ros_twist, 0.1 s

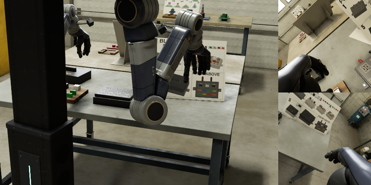R 334 -308 263, 0 0 -100, 100 0 0, 96, tips 15 -12 123, 21 106 124, 4 106 125, -13 107 122, -28 104 102. L 546 290 212, 1 0 -100, -100 -10 -1, 32, tips 15 -24 123, 23 -70 125, 6 -71 124, -10 -40 65, -21 -39 58. Base. Camera -966 -728 680, 85 41 -34, 44 -90 3

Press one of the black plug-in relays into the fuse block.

right_twist: {linear: {x: 0.000, y: 0.000, z: 0.000}, angular: {x: 0.00, y: 0.00, z: 0.00}}
right_gripper: {position: 0.096}
right_thumb: {thumb_x: 0.000, thumb_y: 0.000, thumb_z: 0.000}
right_index: {index_x: 0.000, index_y: 0.000, index_z: 0.000}
right_middle: {middle_x: 0.000, middle_y: 0.000, middle_z: 0.000}
right_ring: {ring_x: 0.000, ring_y: 0.000, ring_z: 0.000}
right_little: {little_x: 0.000, little_y: 0.000, little_z: 0.000}
left_twist: {linear: {x: 0.012, y: 0.190, z: -0.112}, angular: {x: -0.05, y: -0.01, z: 0.11}}
left_gripper: {position: 0.040}
left_thumb: {thumb_x: 0.000, thumb_y: 0.000, thumb_z: 0.000}
left_index: {index_x: 0.000, index_y: 0.000, index_z: 0.000}
left_middle: {middle_x: 0.000, middle_y: 0.000, middle_z: 0.000}
left_ring: {ring_x: 0.000, ring_y: 0.000, ring_z: 0.000}
left_little: {little_x: 0.000, little_y: 0.000, little_z: 0.000}
cmd_vel: {linear: {x: 0.000, y: 0.000}, angular: {z: 0.00}}
